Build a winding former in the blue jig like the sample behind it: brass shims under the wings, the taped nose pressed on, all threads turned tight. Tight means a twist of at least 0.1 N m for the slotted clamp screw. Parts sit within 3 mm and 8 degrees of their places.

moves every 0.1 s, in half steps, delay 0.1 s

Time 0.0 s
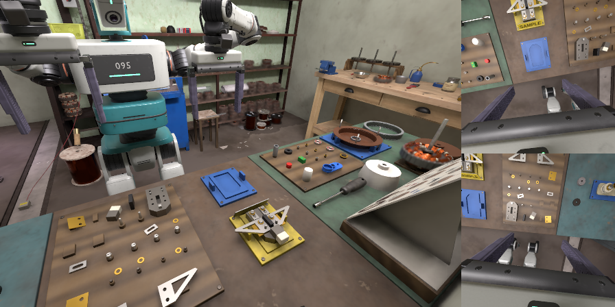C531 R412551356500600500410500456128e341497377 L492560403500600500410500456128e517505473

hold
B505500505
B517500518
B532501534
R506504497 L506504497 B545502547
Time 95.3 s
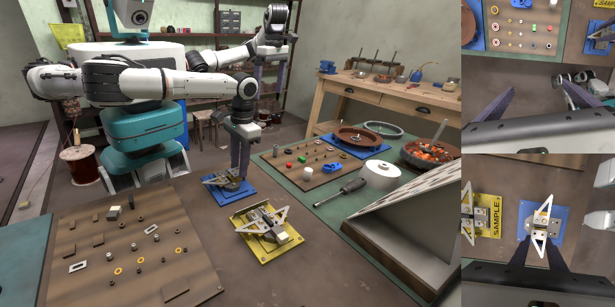C531 R509602387500600500452500587040e440528358 L539560459500600500426500433128e528527525

R500510500
R500510500
R500510500
R500512500
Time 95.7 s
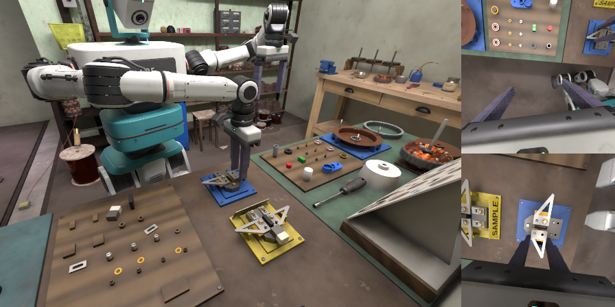C531 R509604386500600500451500587040e440529358 L539560459500600500426500433128e528527525

hold
R500502500
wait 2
R500500500500500500510
R500500500500500500505
hold
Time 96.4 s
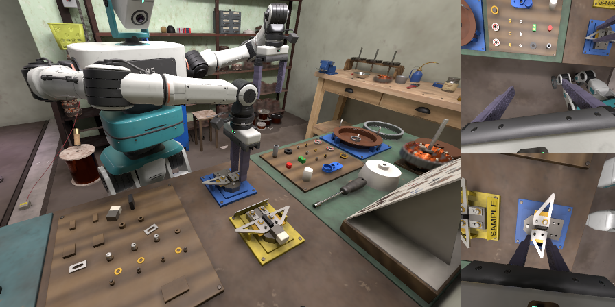C531 R509606386500600500451500587040e440530358 L539560459500600500426500433128e528527525

hold
hold
hold
R500498500
R500494500
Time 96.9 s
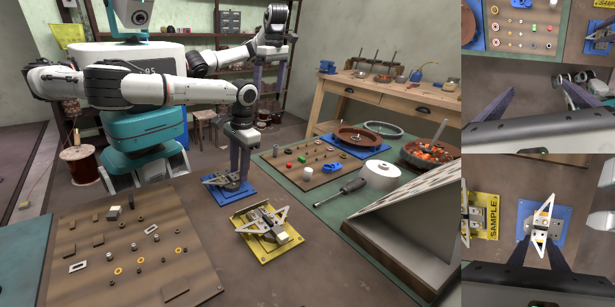C531 R509606386500600500451500587045e440530358 L539560459500600500426500433128e528527525

R500488500
R500480500
R498472498500502500480
R491470485500506500500
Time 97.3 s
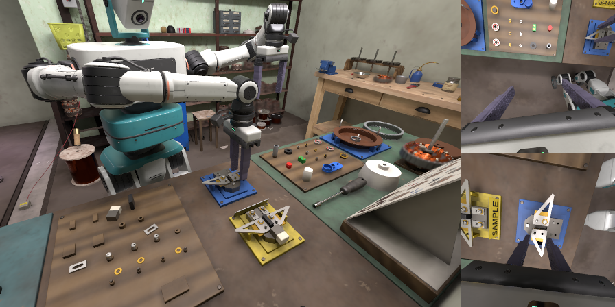C531 R509603386500600500451500587045e440528358 L539560459500600500426500433128e528527525

R483472468500510500500
R469476447500514500500e464476459
R456480428500518500500
R450486411500520500500
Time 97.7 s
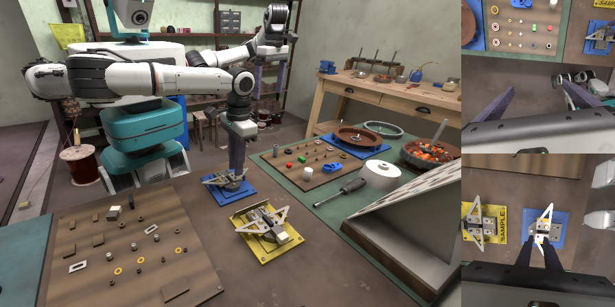C531 R505597380500600500457500590025e435524352 L539560459500600500426500433128e528527525

R444492403502520500500
R445496401500520502500
R444500403500520502500
R444502405500520502500
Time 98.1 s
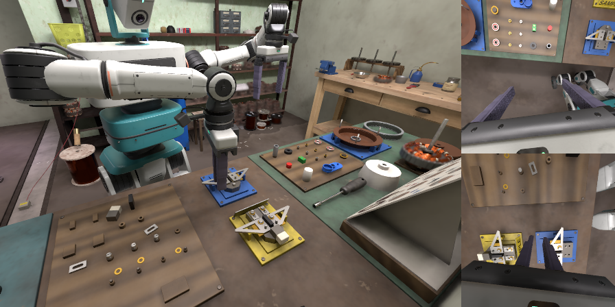C531 R494595359501600500472500596025e421522339 L539560459500600500426500433128e528527525

R442504403500520500500
R442508403500520500500
R448514407500520502500
R457520424500518502500
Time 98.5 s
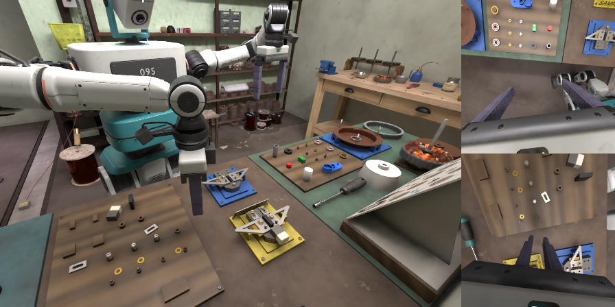C531 R481596338501600500487500599025e406523330 L539560459500600500426500433128e528527525

R467522441498518500500e469506487
R479524464498514500500e483506492
R489522483500510500500e492504497
R497516494e498502500
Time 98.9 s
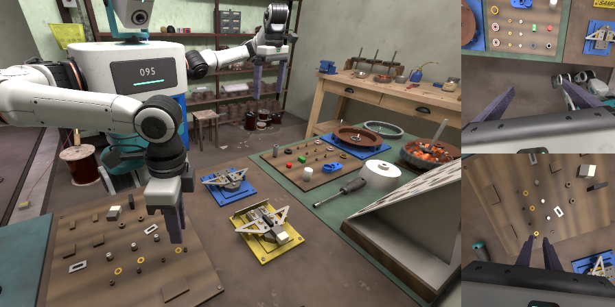C531 R473601325500600500500500600025e399525327 L539560459500600500426500433128e528527525

R500508498e502502500
Re502502500
hold
R500500500
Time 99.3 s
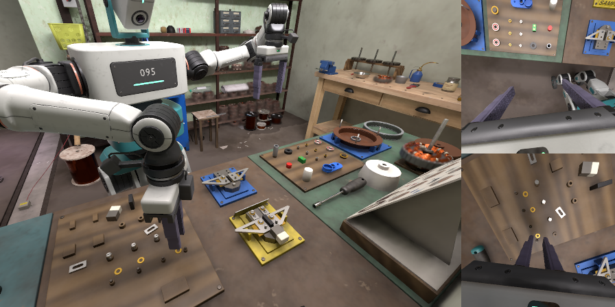C531 R473603324500600500502500600025e398526327 L539560459500600500426500433128e529527525

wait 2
R500510500
R498524498
R498536498
R500538500
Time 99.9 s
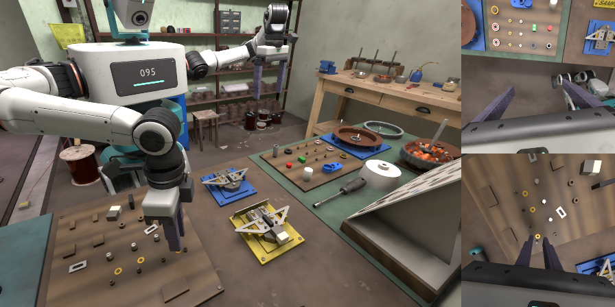C531 R473605324500600500502500600025e398527327 L539560459500600500426500433128e529527525

R500530502
R500518500
R500508498
hold
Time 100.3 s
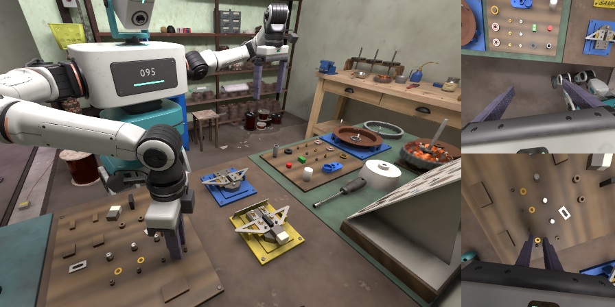C531 R473612324500600500502500600025e399530327 L539560459500600500426500433128e529527525

hold
R500500500500500500495
hold
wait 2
R500500500500500500495
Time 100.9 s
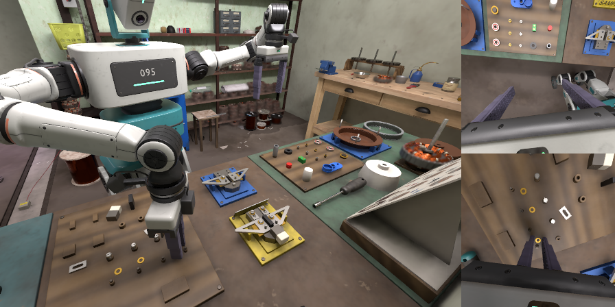C531 R473612324500600500502500600020e399530327 L539560459500600500426500433128e529527525

hold
R500500500500500500495
hold
hold
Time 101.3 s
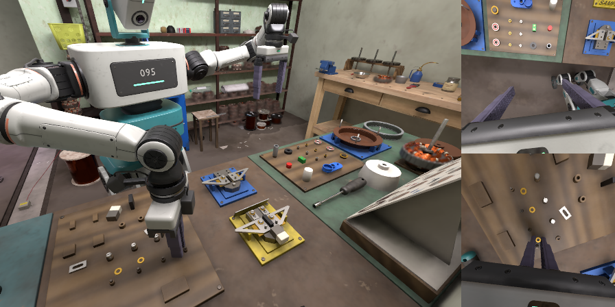C531 R473612324500600500502500600013e399530327 L539560459500600500426500433128e529527525

hold
R500500500500500500496
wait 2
R500490500
R500480500
R500464500
R502452502500502500500
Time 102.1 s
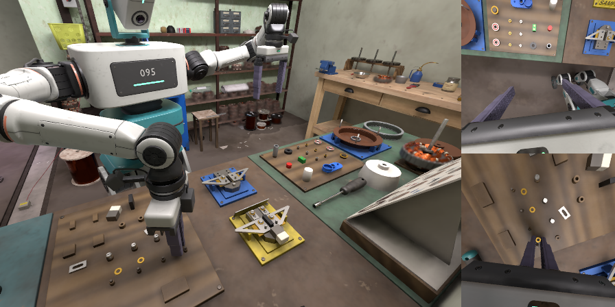C531 R473610324500600500502500600013e399529327 L539560459500600500426500433128e529527525

R509450517500508500500
R517454536500516502500
R531462563500524502500
R544472588500532500500
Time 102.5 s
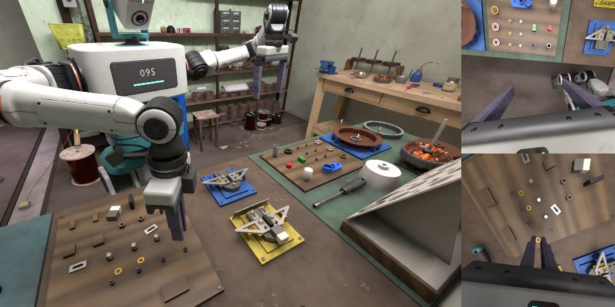C531 R475600327500600500508500600013e400524328 L539560459500600500426500433128e529527525

R553482605500534500500
R556490613500534500500
R556496615500534500500
R556500613502534498500e572490549
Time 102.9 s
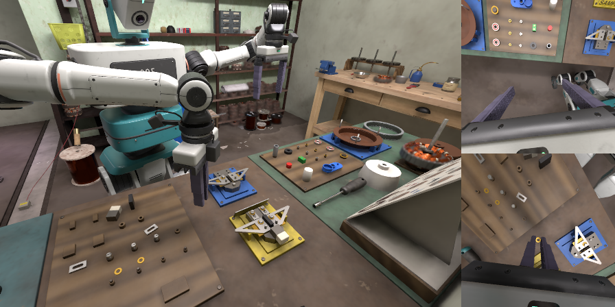C531 R486595349500600500532501595013e413520334 L539560459500600500426500433128e529527525

R556504613502534498500e571490557
R555510609500534498500
R548516595500534500500
R537520576502532500500
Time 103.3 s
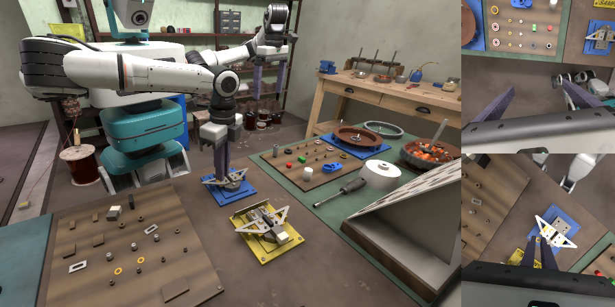C531 R498596374500600500556500583013e429519347 L539560459500600500426500433128e529527525

R524524548502526498500
R514524525500520498500
R507522511
R502518504
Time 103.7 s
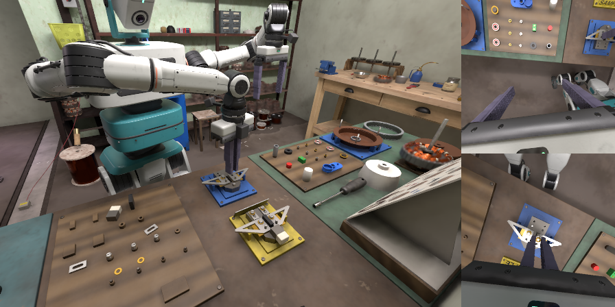C531 R504601386500600500571500570013e436521355 L539560459500600500426500433128e529527525

R498512500500500500500
R498508498
hold
hold
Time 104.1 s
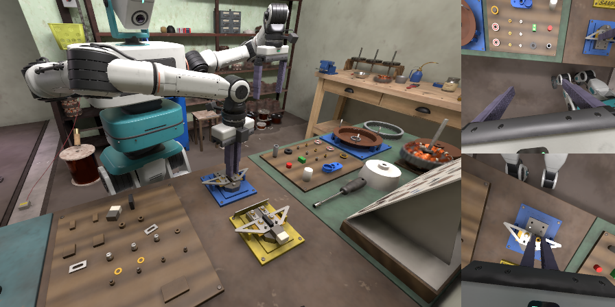C531 R504604386500600500572500569013e437523355 L539560459500600500426500433128e528527525

hold
R500500500
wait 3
R502502498500502500500
R502504496
R502506498
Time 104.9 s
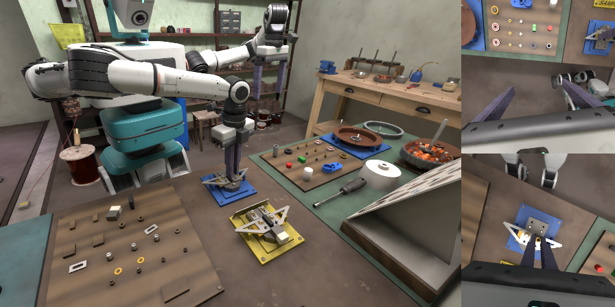C531 R504604386500600500573500569013e437523355 L539560459500600500426500433128e528527525

hold
R500502500
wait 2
R500500500500500500510
R500500500500500500506
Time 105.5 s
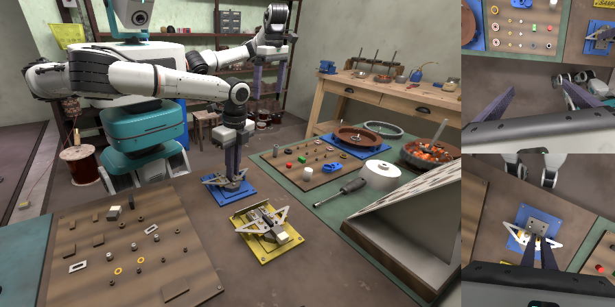C531 R504605386500600500573500569013e437523355 L539560459500600500426500433128e529527525

hold
hold
hold
hold
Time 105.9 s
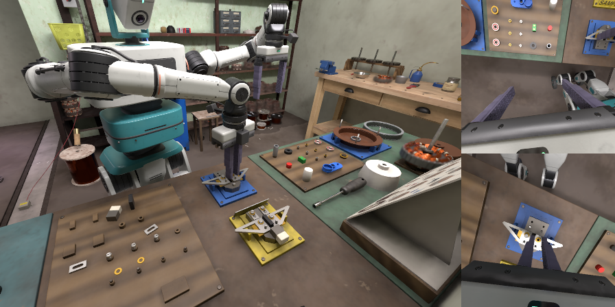C531 R504605386500600500573500569019e437523355 L539560459500600500426500433128e528527525

R500498500
R500494500
R500488500
R500482500
R494478495
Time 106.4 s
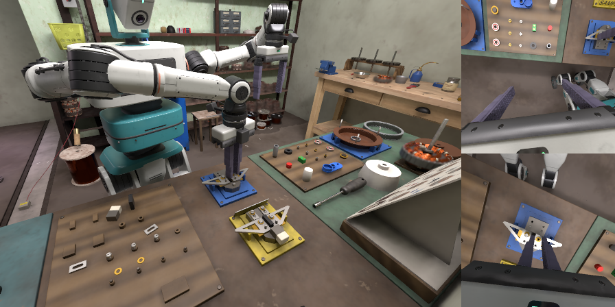C531 R504604386500600500573500569019e437523355 L539560459500600500426500433128e528527525

R487474487
R475474470
R460476448
R444482433
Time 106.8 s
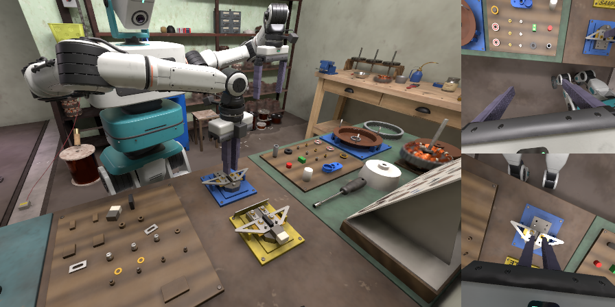C531 R501598382500600500573500569019e433519352 L539560459500600500426500433128e529527525

R435488420
R429494415
R427496413
R427498413
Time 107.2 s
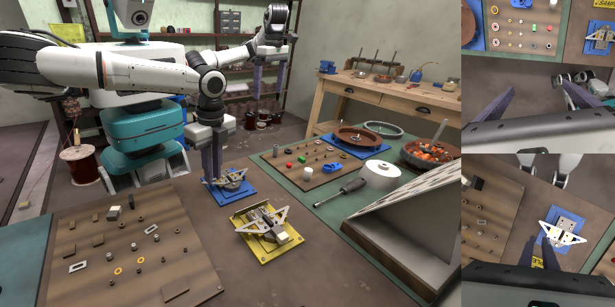C531 R488595366501600500573499569019e418517339 L539560459500600500426500433128e528527525

R429502413
R429506413e419500467
R429510413
R435514420
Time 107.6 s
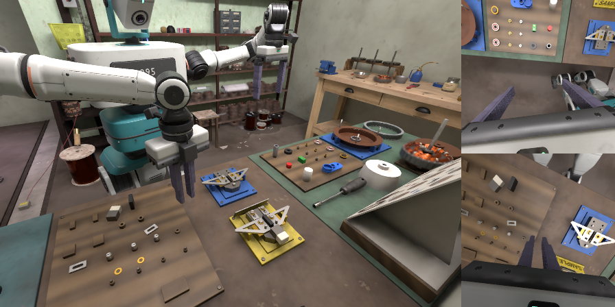C531 R472596347500600500573499569019e399517329 L539560459500600500426500433128e528527525

R446520435
R462524454
R478526474
R491522487
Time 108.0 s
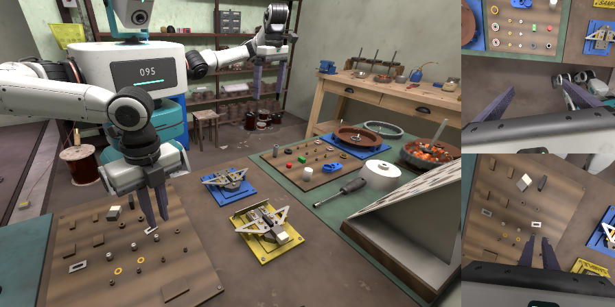C531 R460600332500600501573499569019e386520325 L539560459500600500426500433128e528527525

R496514496
R500506500
R500502500
hold
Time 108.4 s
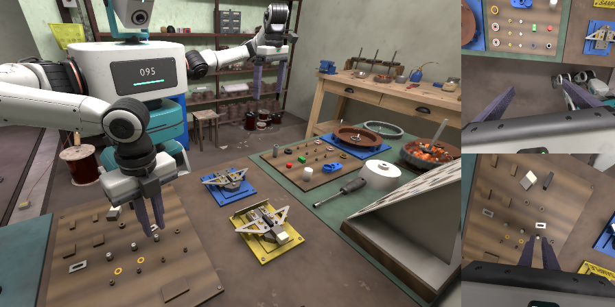C531 R459603331500600500573500569019e385522325 L539560459500600500426500433128e528527525

R500500500
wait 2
R500508500
R500516498
R500524498
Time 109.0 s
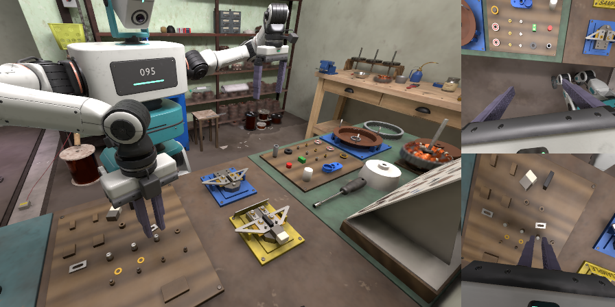C531 R459604331500600500573500569019e385522325 L539560459500600500426500433128e528527525

R500526498
R500522500
R500512500
R500506500
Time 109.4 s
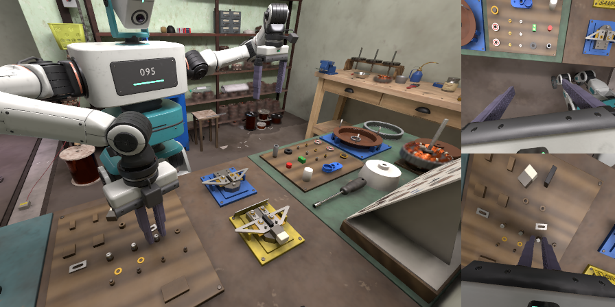C531 R459609330500600500573500569019e386525324 L539560459500600500426500433128e528527525

hold
hold
R500498500500500500494
hold
R502500500
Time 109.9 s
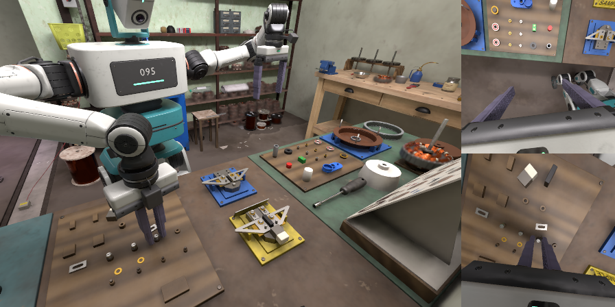C531 R459610330500600500573500569019e386525324 L539560459500600500426500433128e528527525

R502500500500500500495
hold
R500500500500500500497
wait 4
R500490500
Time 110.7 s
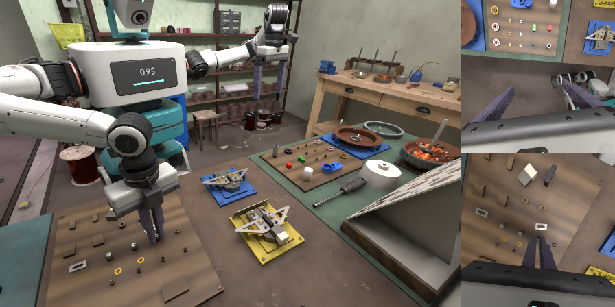C531 R459609330500600500573500569009e386525324 L539560459500600500426500433128e528527525

R500478500
R500464500
R500454502
R511450515
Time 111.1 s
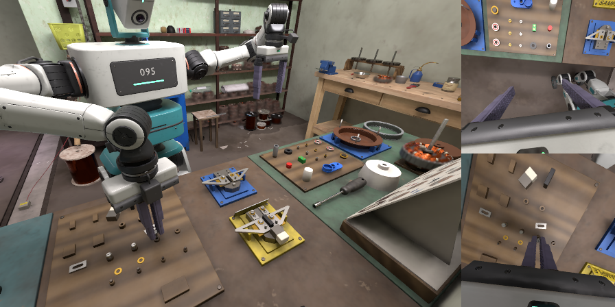C531 R459605330500600500573500569009e385523325 L539560459500600500426500433128e528527525

R525452532500502500500e523472510
R547462556e551470517
R565472578500504500500e574478523
R576484593500504500500e590484530
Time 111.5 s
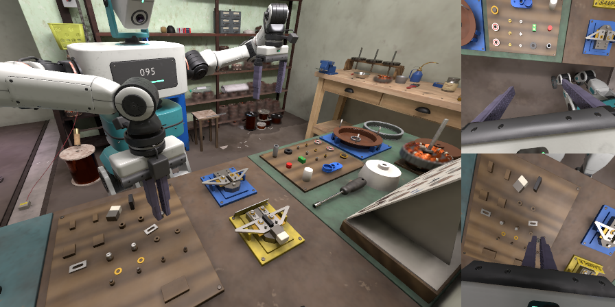C531 R464595337500600500573500568009e391517327 L539560459500600500426500433128e528527525

R581492600500504500500e595488539
R583496602500504500500e596494547
R583500602500504498500e596498555
R581504602500504498500
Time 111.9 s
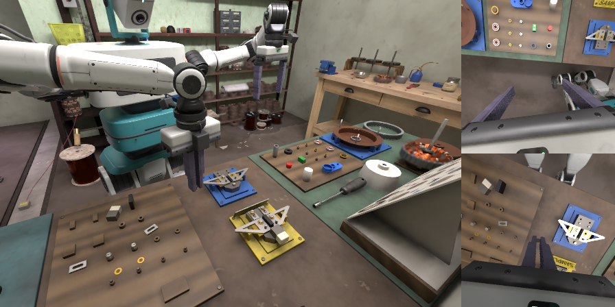C531 R482593359499600500575501566009e412515335 L539560459500600500426500433128e528527525

R580510597500504498500
R569516584502504498500
R554520567502504498500
R536522543
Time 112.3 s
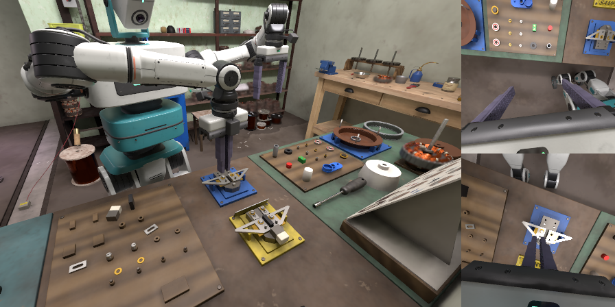C531 R499595380500600500578500563009e431517350 L539560459500600500426500433128e528527525

R520524524500502500500
R509520509
R502516502
R500510498500500498500
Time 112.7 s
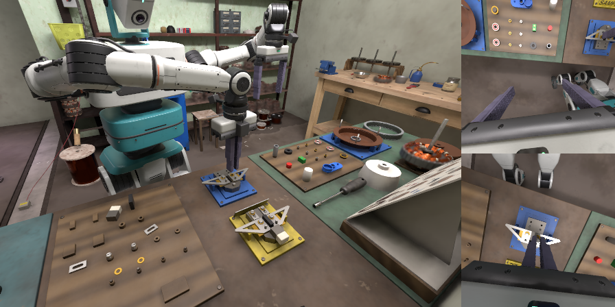C531 R504599386499600500579501562009e437520356 L539560459500600500426500433128e528527525

R500508498
hold
hold
hold
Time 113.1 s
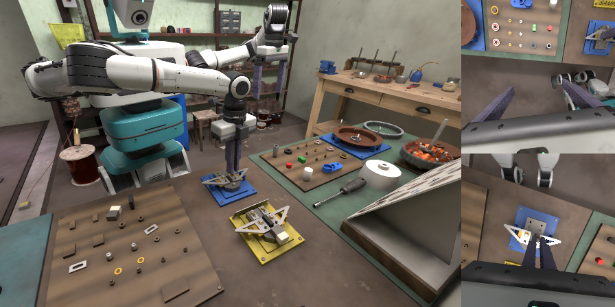C531 R504601386500600500579500562009e437521355 L539560459500600500426500433128e528527525

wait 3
R500502500
R500506500
R500510500
R500512500
R498512500
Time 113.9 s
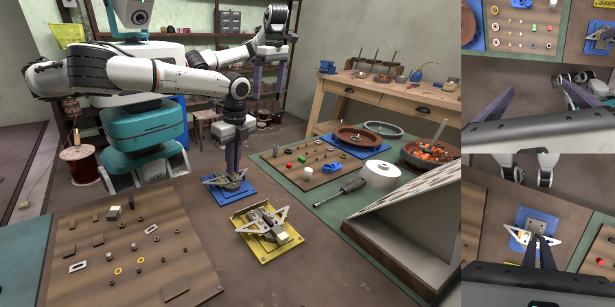C531 R504602386500600500579500562009e437522355 L539560459500600500426500433128e528527525

R498510500
R500506500
hold
hold
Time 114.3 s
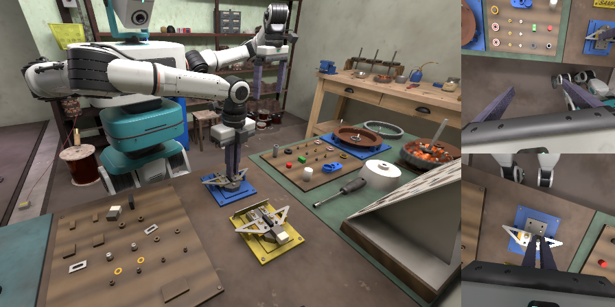C531 R504604386500600500579500562009e437523355 L539560459500600500426500433128e528527525

R502502500500546500500
R502502500500584500500
R502498500500564500500
R502496500
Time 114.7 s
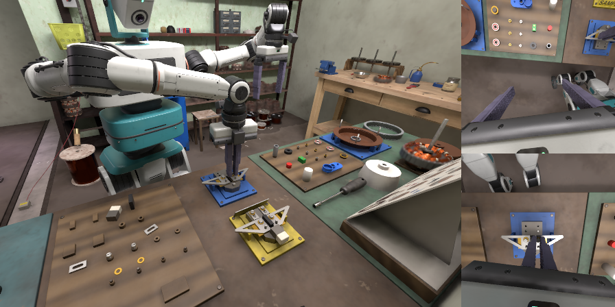C531 R504604386500600500596500529009e437522355 L539560459500600500426500433128e528527525

hold
hold
R502494500498500500507
hold
hold
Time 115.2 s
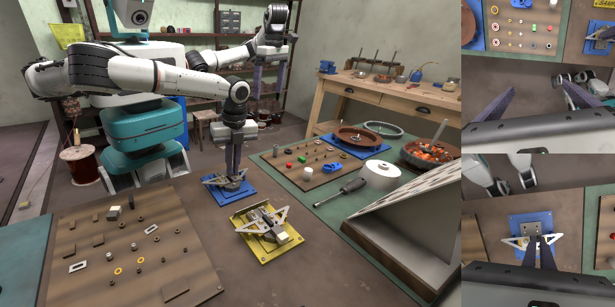C531 R504604386500600500597500525009e437521356 L539560459500600500426500433128e528527525

R500496500
R498498500
R498492500
R494482497502502500518
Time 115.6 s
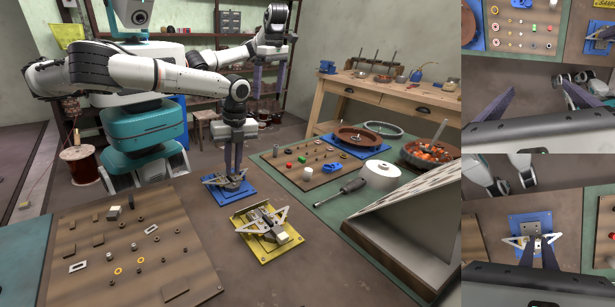C531 R504603386500600499597500525016e437520356 L539560459500600500426500433128e528527525

R485478493
R467478485500504500500
R444478473
R423482461500504500500
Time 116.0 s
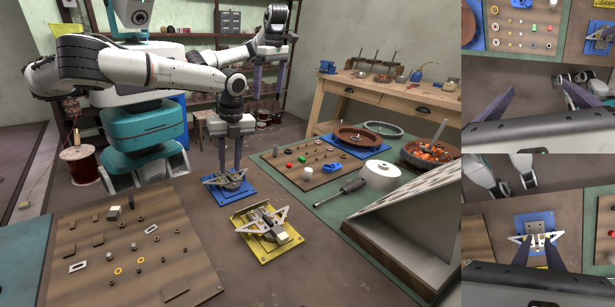C531 R500599384500600500597500523034e434517353 L539560459500600500426500433128e528527525

R406486453500506500500
R396490449500506502500
R392494446500506502500e400478445
R390498446500506502500e398484453
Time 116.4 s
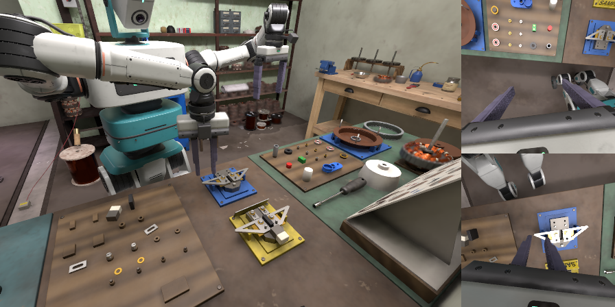C531 R481595375501600500598499520034e416511340 L539560459500600500426500433128e528527525

R392500446502506502500e393492458
R392502446502506502500
R392504446500506502500
R390508446
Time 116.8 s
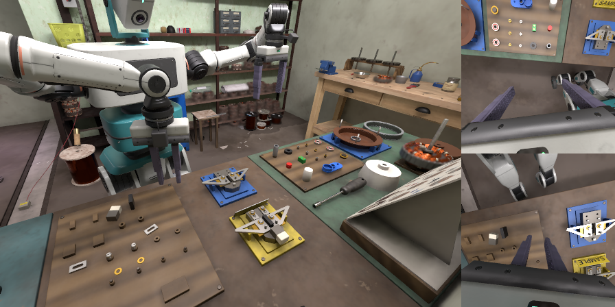C531 R458595363501600500599499515034e392509330 L539560459500600500426499433128e528527525

R392512446500504502500
R402516451500506502500
R417520459500506504500
R440522471500504504500
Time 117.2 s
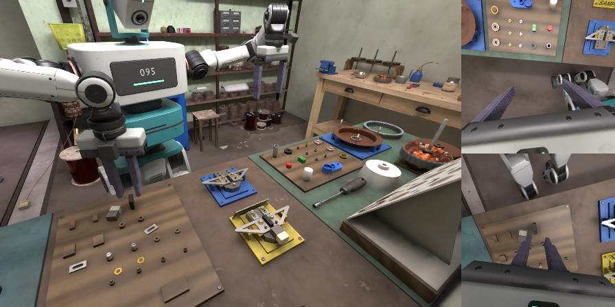C531 R435597352502600500599498511034e364515327 L539560459500600500426500433128e528527525

R465524483500504502500e465512505
R483522490
R494514495
R498508498
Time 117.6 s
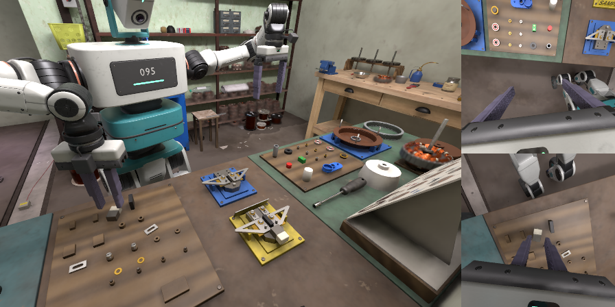C531 R426602348501600500600499508034e355519328 L539560459500600500426500433128e528527525

hold
hold
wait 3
R500508500
R500518500
